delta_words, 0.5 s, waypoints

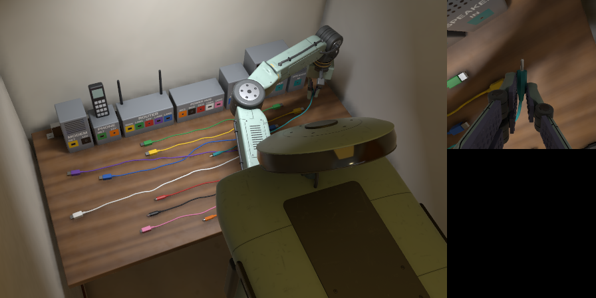R 390 1234 1220, 1 100 3, 99 0 -11, 10. Base. Camera 2123, 4 79 61, 100 -6 0

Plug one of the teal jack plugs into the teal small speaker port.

R left 11 down 15 away 29 ccw 24 close 10 B500500500
